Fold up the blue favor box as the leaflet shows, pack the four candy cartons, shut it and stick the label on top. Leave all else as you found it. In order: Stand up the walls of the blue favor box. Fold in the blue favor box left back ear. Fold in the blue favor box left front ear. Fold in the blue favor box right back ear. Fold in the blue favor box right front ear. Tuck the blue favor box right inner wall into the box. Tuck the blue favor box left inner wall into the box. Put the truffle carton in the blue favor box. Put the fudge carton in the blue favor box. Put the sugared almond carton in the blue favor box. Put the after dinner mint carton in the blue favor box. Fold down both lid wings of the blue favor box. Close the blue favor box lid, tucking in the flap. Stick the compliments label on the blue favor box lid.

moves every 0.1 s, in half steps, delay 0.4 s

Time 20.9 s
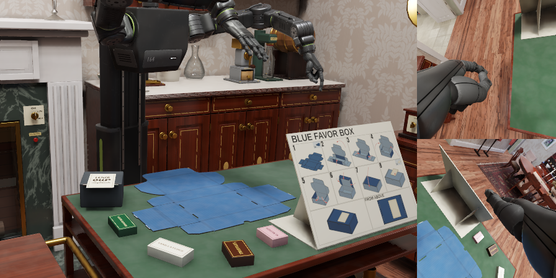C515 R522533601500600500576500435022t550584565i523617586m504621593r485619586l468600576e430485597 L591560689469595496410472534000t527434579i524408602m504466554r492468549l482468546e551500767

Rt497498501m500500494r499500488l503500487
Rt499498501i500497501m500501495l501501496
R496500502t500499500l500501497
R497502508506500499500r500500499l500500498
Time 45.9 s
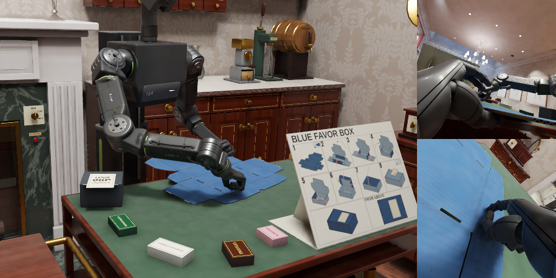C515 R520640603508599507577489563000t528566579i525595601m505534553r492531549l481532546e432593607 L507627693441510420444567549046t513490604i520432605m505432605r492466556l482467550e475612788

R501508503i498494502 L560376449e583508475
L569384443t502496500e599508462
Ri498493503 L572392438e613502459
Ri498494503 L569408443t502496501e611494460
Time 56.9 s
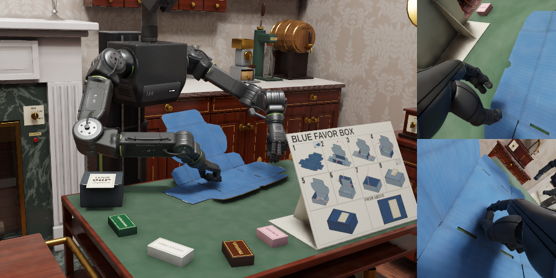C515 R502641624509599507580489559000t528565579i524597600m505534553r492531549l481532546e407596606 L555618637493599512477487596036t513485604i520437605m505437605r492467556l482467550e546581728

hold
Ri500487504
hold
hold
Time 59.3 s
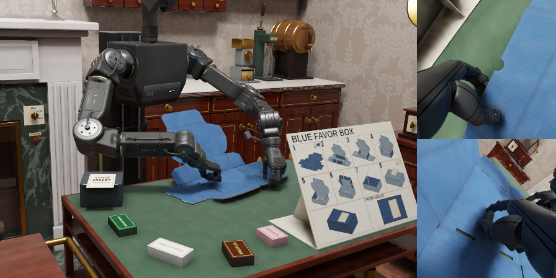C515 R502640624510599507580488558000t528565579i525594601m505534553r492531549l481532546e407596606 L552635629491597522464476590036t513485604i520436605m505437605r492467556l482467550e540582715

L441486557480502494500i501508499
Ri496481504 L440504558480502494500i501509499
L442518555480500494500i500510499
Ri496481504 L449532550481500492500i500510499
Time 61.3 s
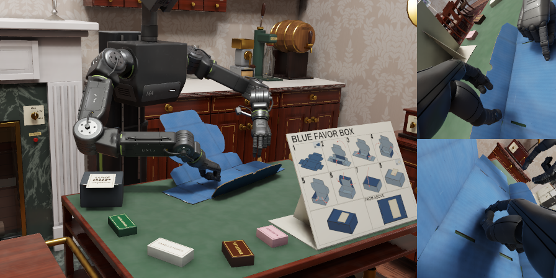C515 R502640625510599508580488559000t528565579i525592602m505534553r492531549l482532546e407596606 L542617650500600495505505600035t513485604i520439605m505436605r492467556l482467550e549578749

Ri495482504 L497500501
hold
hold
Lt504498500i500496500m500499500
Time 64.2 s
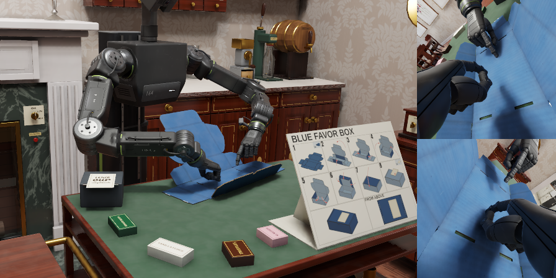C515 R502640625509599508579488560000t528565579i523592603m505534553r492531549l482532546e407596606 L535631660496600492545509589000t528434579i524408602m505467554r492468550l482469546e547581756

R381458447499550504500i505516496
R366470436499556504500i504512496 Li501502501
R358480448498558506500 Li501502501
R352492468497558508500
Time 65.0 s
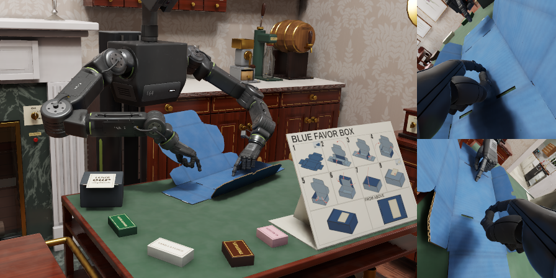C515 R480626614506600502595494530000t528565579i524591602m505534553r492531549l482532546e381580602 L534641660493599490552512584000t528434580i525402599m505467554r492468550l481469545e545586754

R464538573503518507500 L497512501i500509504
R506528555501510503500
R535510524501498496500 Li500512505
R555490487500482486500 Li500511505
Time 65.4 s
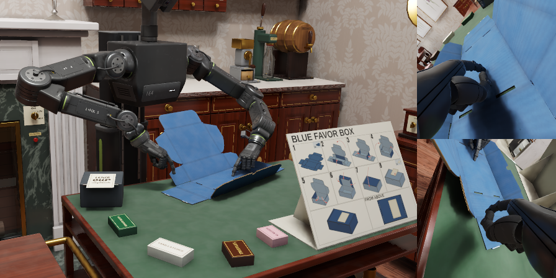C515 R457628616501600499600499502000t528565579i524592602m505534553r492531549l482532546e366556603 L534641660493599490552512584000t528434580i524402600m505467554r492468550l481469545e545586754

R567478464502468477500 Li500512505
R578474457502458470500i500501500
R590476465503454471500 Li500512504
R599482481503450475500
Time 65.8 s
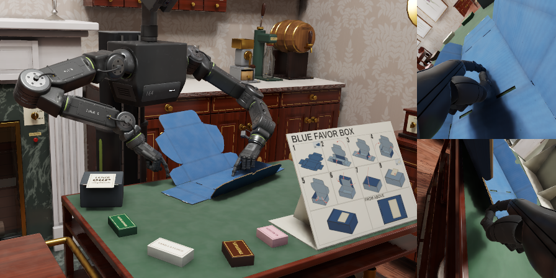C515 R455633625499600500600501495000t528565579i524592602m505534553r492531549l482532546e365562605 L534641660493599490552512584000t528434580i524403600m505467554r492468550l481469545e545586754

R603490503501448484500i500502499 Li500512504
R599500525501446491500 Li500513504
R586512548501446496500
R566528566501446498500 Li499514504
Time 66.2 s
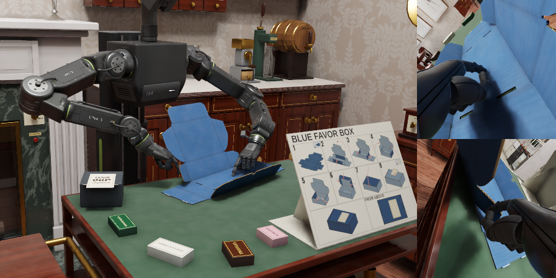C515 R466630620512599502598488514000t528565579i524591602m505534553r492531549l482532546e369567603 L534640660493599490552512584000t528434580i525404601m505467554r492468550l481469545e545586754

R541538575501456498500i501503499 Li499516505
R514546571501470498500e539540510 Li498517505
R509534543
R520512502 Li498518505
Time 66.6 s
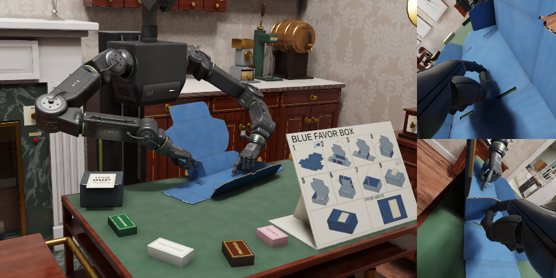C515 R482630622517598508590482541000t528565579i524591602m505534553r492531549l482532546e382580602 L534640659493599490552512584000t528434580i525404601m505467554r492468550l481469545e545586754

R539482459500500500500 Li498519505
R551452423500508500500i500499500 Li499519505
R540432401499516502500 Li499519505
R510420388498524499500 Li499520505
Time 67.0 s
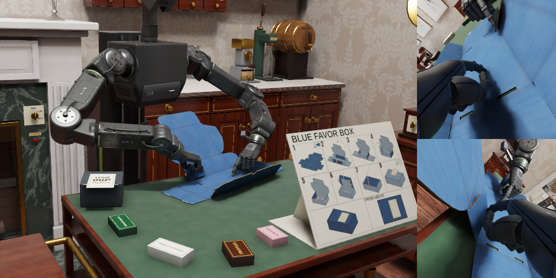C515 R487636632516598511580481557000t528565579i524594601m505534553r492531549l482532546e390588603 L534640659493599490552512584000t528434580i525404600m505467554r492468550l481469545e545586754

R481426377498528499500i500499500
R463442367498530499500 Li498521505
R460470361500526500500
R467500355499524502500 Li498521505
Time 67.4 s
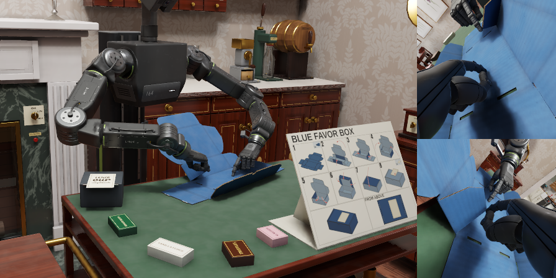C515 R493631623516598511581481555000t528565579i524593601m505534553r492531549l482532546e395587601 L534640659493599490552513584000t528434580i525405601m505467554r492468550l481469545e545586754

R489528358497518508500 Li498522505
R518550369491514520500
R551556402488510528500
R578552447484506533500 Li498523505
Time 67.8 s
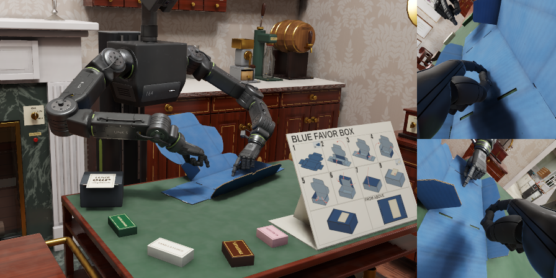C515 R489621603517598508588481543000t528565579i524592601m505534553r492531549l482532546e389579598 L533640659493599490552513584000t528434580i524406601m505467554r492468550l481469545e545586754

R577536495486504527500
R553512532491502516500
R516496555497504501500e494498498
R478486570502510487500 Li497524506
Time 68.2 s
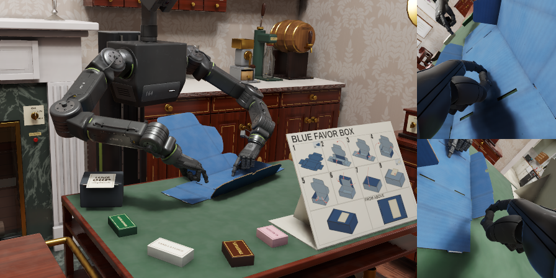C515 R489627582511599505593488535000t528565579i524592601m505534553r492531549l482532546e396581597 L533640659493599490552513584000t528434580i524406601m505467554r492468550l481469545e545586754

R459488581507516476500
R458492592508518471500i501500501 Li498525506
R473498603508520474500
R492502609506520480500 Li498524505
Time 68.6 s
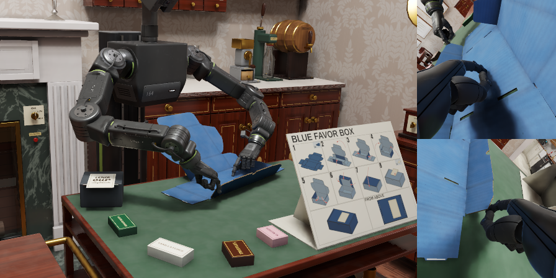C515 R498631583500600500594500534000t528565579i524592601m505534553r492531549l482532546e407583597 L534640659493599490552513584000t528434580i525406601m505467554r492468550l481469545e545586754

R516506606505520489500 Li498523505
R538510599503520492500i501501500
R558518584502520497500
R575526564501520498500
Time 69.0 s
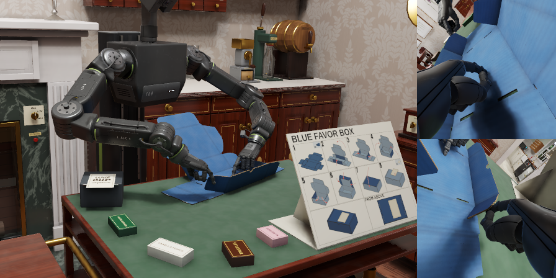C515 R493630596513599502596487525000t528565579i524593602m505534553r492531549l482532546e393581598 L533640659493599489552513584000t528434580i524407602m505467554r492468550l481469545e545586754

R583530538500516500500i501501499
R580536514500512500500
R552526509498502499500 Li498523504
R505506521498490499500i500501499
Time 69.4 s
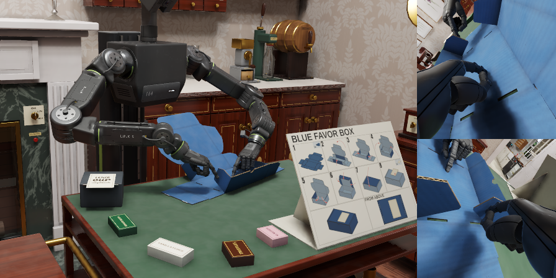C515 R497631611519598502597481513000t528565579i524592603m505534553r492531549l482532546e393587602 L533640659493599489552513584000t528434580i524407602m505467554r492468550l481469545e545586754

R469488537498472503500i500500499 Li498524504
R454482549497454508500 Li497525504
R461492549495442514500
R479510541496438517500i499500500 Li498525504
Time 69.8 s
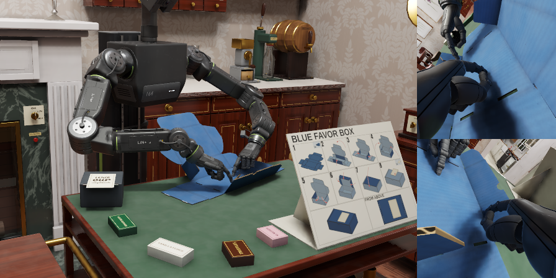C515 R509636615519598502598481506000t528565579i525593602m505534553r492531549l482532546e404596606 L534640659493599489552513584000t528434580i524407602m505467554r492468550l481469545e545586754

R491528528496448517500i499500501 Li498525504
R499538516498466510500
R499536509 Li498526505
R499524504 Li497526505
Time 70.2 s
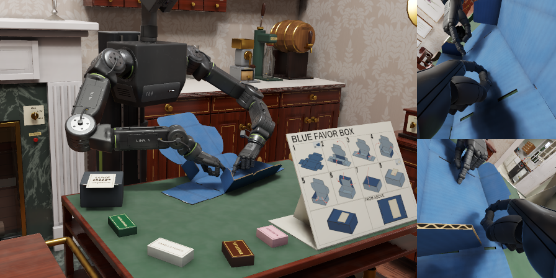C515 R504635622516599503595484525000t528565579i525592601m505534553r492531549l482532546e402592603 L533640659493599489552513584000t528434580i524407601m505467554r492468550l481469545e545586754

hold
hold
Ri502498501
Ri502497501
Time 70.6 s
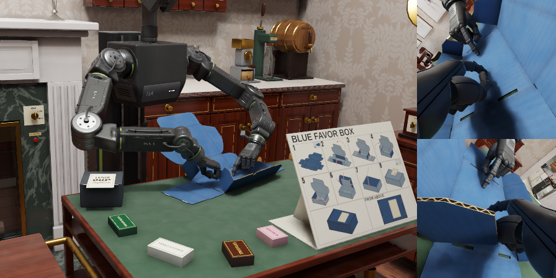C515 R502639625508600504588491546000t528565579i524593602m505534553r492531549l482532546e406591602 L533640659493599489552513584000t528434580i525407601m505467554r492468550l481469545e545586754

hold
Ri502496501 L503504507i498526505
Ri502495501 L503482507
Ri502495502 L506456516506498495500e515468513
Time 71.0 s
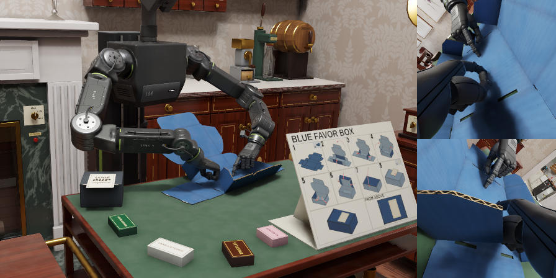C515 R502640625509599505588489547000t528565579i523595601m505534553r492531549l482532546e406591602 L533640659493599489552513584000t528434580i524407602m505467554r492468550l481469545e545586754

L512434532506490495500i498523503
L522428559505476496500i499506500
Ri501495502r499500500 L531438592505458496500i501488498
Ri501495502 L540454621506446499500i501483497
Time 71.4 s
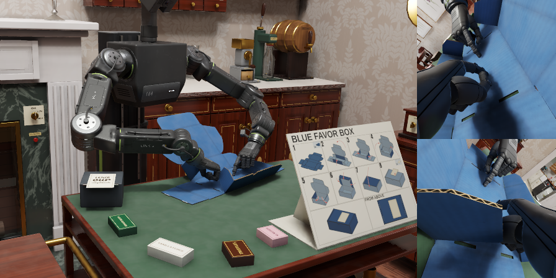C515 R502640625510599505588489547000t528565579i524594601m505534553r492531549l482532546e406592602 L533639659493599490552512584000t528434580i524417605m505467554r492468550l481469545e545586754

L543468637506438499500i502483496
Ri501494502 L533480645507436500500
L509494648507438500500i501493498
Rr501500500 L478512643510444500500
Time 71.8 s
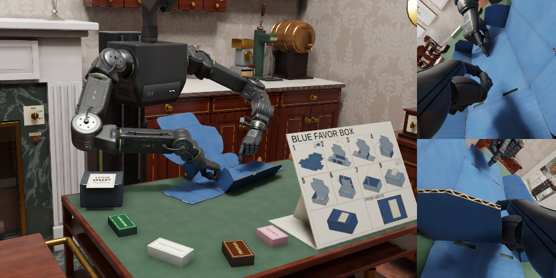C515 R503640625510599505588489547000t528565579i524594601m505534553r491531549l481532546e406591602 L537629669497600492540508591000t528435580i523423606m505467554r492468550l481469545e547578763

Ri501494502 L446526633512452501500
L426538607512462501500
L414546567509472501500
L426540522506482502500
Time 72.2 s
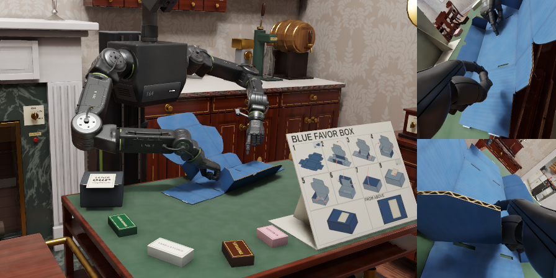C515 R503640625510599505588489546000t528565579i524593602m505534553r491531549l481532546e406591602 L542626692500600495507505600000t528435580i524409602m505467554r492468550l481469545e541566786

L448528483502490501500
Ri501493502 L482508459494504501500
L517488448486520500500
L542474439477534498500
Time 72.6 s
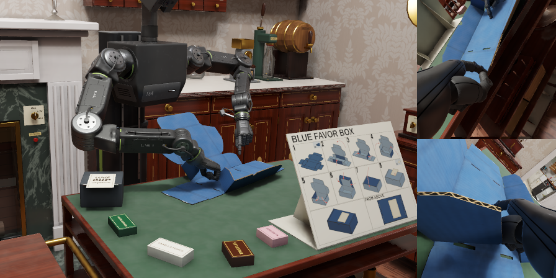C515 R503640625510599505588489546000t528565579i524593602m505534553r492531549l481532546e406591602 L532632708500600501486499599000t528435580i524407602m505467554r492468550l481469545e534556798

Ri501493503 L549468429470542498500
L542472415470546498500
L527476405476548500500
L506486400483550500500e541544419
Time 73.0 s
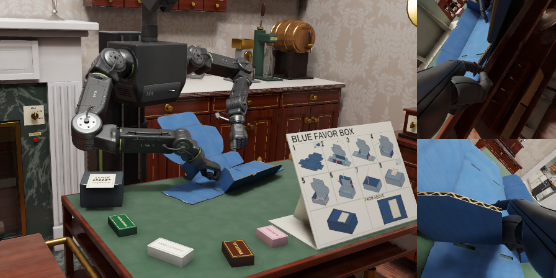C515 R503640625510599505588489546000t528565579i524593601m505534553r492531549l481532546e406591602 L529633702500600498489502599000t528435580i524408602m505467554r492468550l481469545e536562795

L486498400490554500500
L464514412496554499500
L444530427497552501500i500498499
L435542450498542499500
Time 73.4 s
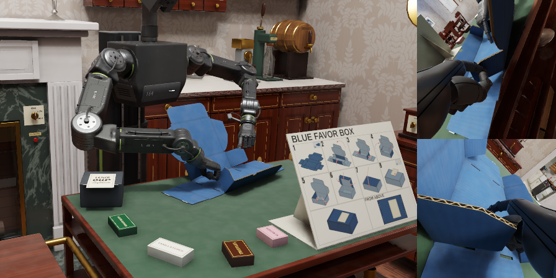C515 R503640625510599505588489546000t528565579i524593602m505534553r492531549l481532546e406591602 L535629689497599484514516598000t528435580i524408602m505467554r492468550l481469545e539565790

Ri501494502 L435548474500528500500i500498499
L461538485500516500500
Rr499500500 L502514480
L547482467500500500500
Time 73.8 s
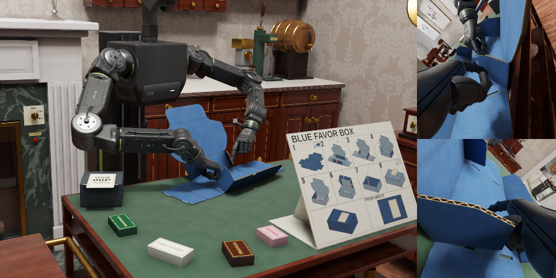C515 R503640625510599505588489546000t528565579i524593602m505534553r492531549l481532546e406591602 L530632675492598483541519589000t528435580i524408602m505467554r492468550l481469545e545573775

L583452458500494500500
L604430473500484500500i501500501
L613418503500476500500i500501501
L620426534498470499500
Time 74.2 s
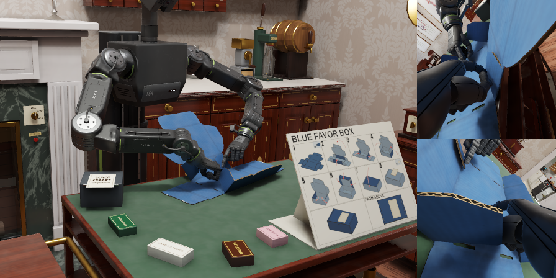C515 R503640625510599505588489546000t528565579i524593602m505534553r492531549l481532546e406591602 L525637672490598483549519585000t528435580i524407601m505467554r492468550l481469545e545578769

Ri501493502 L626444553498470499500e500452549
L634470559500472500500
L640500554501476498500
L639528531509482497500
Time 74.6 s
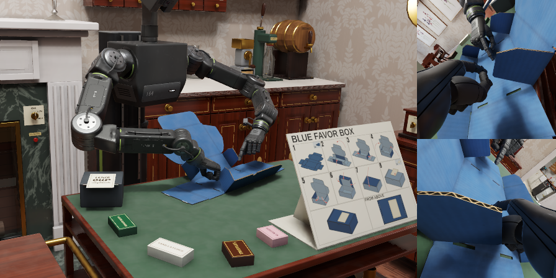C515 R503640625510599505588489546000t528565579i524593602m505534553r491531549l481532546e406591602 L540627668491598483542519589000t528435580i524407602m505467554r492468550l481469545e547576766

Ri501493502 L633550498519486494500
L605558461528492491500
L566554429534494490500
Ri501493502 L518538425528498491500
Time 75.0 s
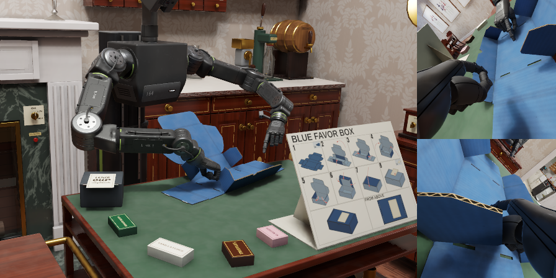C515 R503640625510599505588489546000t528565579i524593602m505534553r491531549l481532546e406591602 L562622676494598482528519594000t528435580i524408602m505467554r492468550l481469545e547570773

L477514442
L447496478502494497500
R496508502497498505500i500492502 L428484513486490500500e494488564
Rr501500500 L416486534476484503500
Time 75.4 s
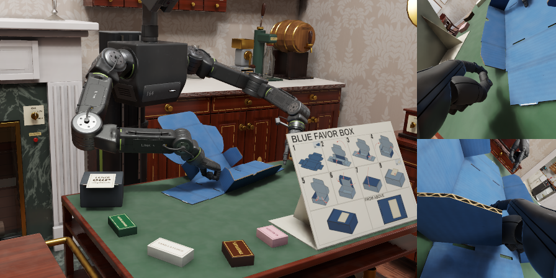C515 R503640625510599505588489546000t528565579i525592602m505534553r491531549l481532546e406591602 L578631671497600495525505597000t528435580i524408602m505467554r492468550l481469545e550573760

Ri500491503 L404488533469482506500
Rr501501500 L395494517474480506500i502500500
L391498495479480505500
L397504473488480504500i502500499
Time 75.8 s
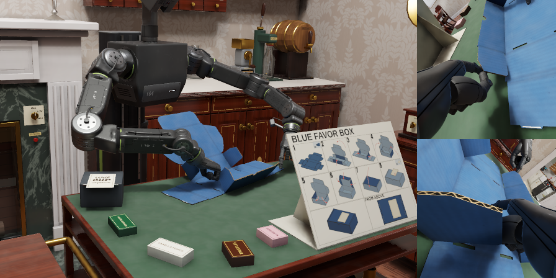C515 R503640625510599505588489547000t528565579i524593601m505534553r491531549l481532546e406591602 L571631668500600496521504598000t528435580i523407602m505467554r492468550l481469545e550573756

Rr499500500 L404512453493480503500
L422518434496478502500
Ri502491503 L444526420497478501500i501500500
L472530415497482501500
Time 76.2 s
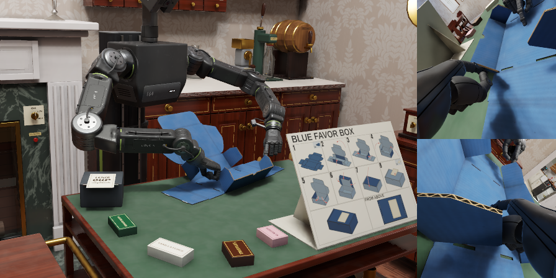C515 R503640625509599505588489547000t528565579i524593601m505534553r492532549l481532546e406591602 L555630670499599483510517598000t528435580i524408602m505467554r492468550l481469545e548572770

R497510501 L494536421498488499500
L500526451500500500500
L486504495500514500500i500499500
L475474543498530499500i500499500
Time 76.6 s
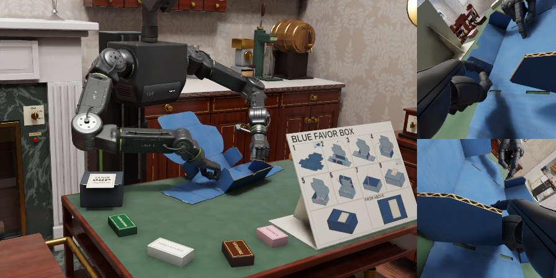C515 R503640625509599505588489547000t528565579i524593602m505534553r491532549l481532546e406591602 L544633660500598481499519598000t528435580i525409602m505467554r492468550l481469545e547578765

Ri501490504 L469448583493546500500i499498500
Rr500499500 L490432605492548502500
L524428616493538503500
Ri501492503 L556438619499524502500i500501500
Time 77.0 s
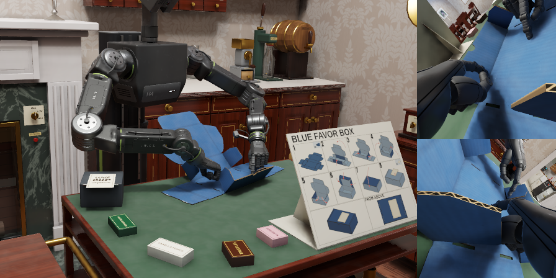C515 R503640625510599505588489547000t528565579i525593602m505534553r491532549l481532546e406591602 L542636653500598481499519598000t528435580i525409602m505467554r492468550l481469545e546583757

Ri501491503 L575456623504510501500i500501500
L580478626507506500500
Ri501492502 L580504631506510499500
L570526634503520499500
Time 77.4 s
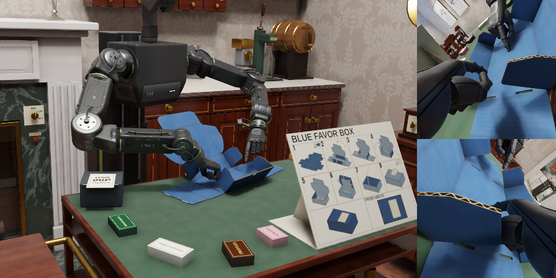C515 R503640625510599505588489547000t528565579i524592603m505534553r491531549l481532546e406591602 L542627668495598478521522595000t528435580i524407602m505467554r492468550l482469545e548572769

Ri501491502 L565544635500528500500
Ri501492502l500500499 L555550628497532501500
Ri501491502 L545548611496530502500
Rr500501500 L532536583497522501500
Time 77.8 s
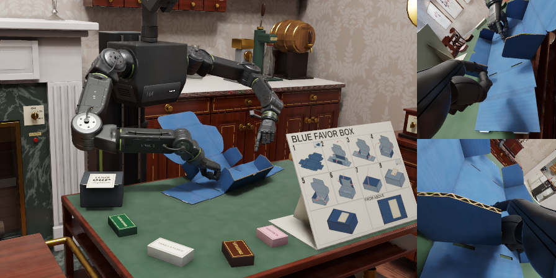C515 R503640625510599505588489547000t528565579i524592602m505534553r491531549l481532546e406591602 L554624688495598481526519595000t528435580i524408602m505467554r492468550l482469545e544564783

Ri500491502 L519520550
L508508523500506500500
hold
Ri500490503l500500501
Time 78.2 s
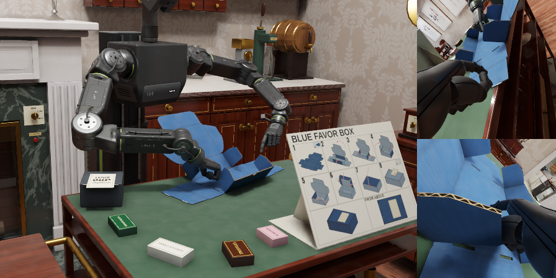C515 R503640625510599505588489547000t528565579i524592602m505534553r491531549l481532545e406592602 L562631707491598481541521589000t528435580i524408602m505467554r492468550l482469545e540563790

hold
hold
hold
L496526499488500506500e505510489
